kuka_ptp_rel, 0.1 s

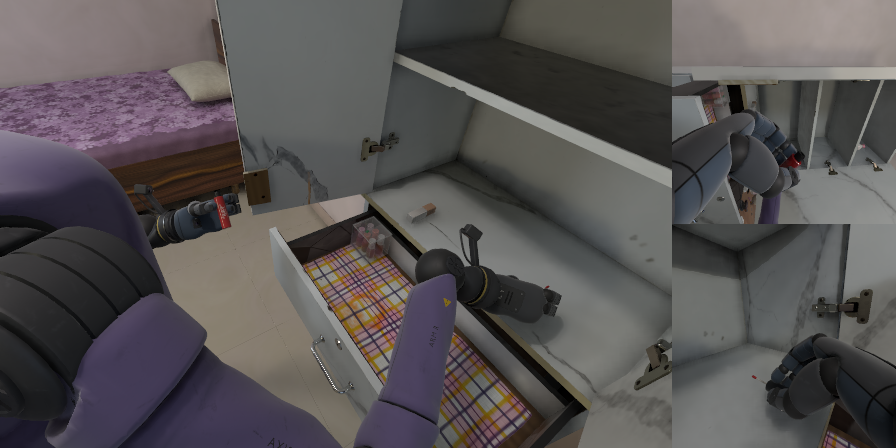R joints -11 48 26 101 -14 -79 120, 362 -739 194, 54 -52 -67, -47 -84 27, 7, tips 19 27 105, 26 50 107, 7 50 107. L joints 43 7 -79 91 30 19 137, 346 -190 280, -37 -68 63, -74 62 24, 10, tips 17 -24 105, 26 -50 107, 7 -50 107. Torso joints 394. Camera -24 -461 639, 72 13 -68, 23 -97 5

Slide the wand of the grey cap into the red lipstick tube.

R: PTP_REL {A1 -2.20, A2 -0.02, A3 0.01, A4 3.57, A5 -0.42, A6 -0.09, A7 -1.03}
R: GRIP(0.0)
L: PTP_REL {A1 2.71, A2 1.30, A3 -2.05, A4 0.19, A5 -0.99, A6 0.61, A7 0.59}
L: GRIP(0.0)
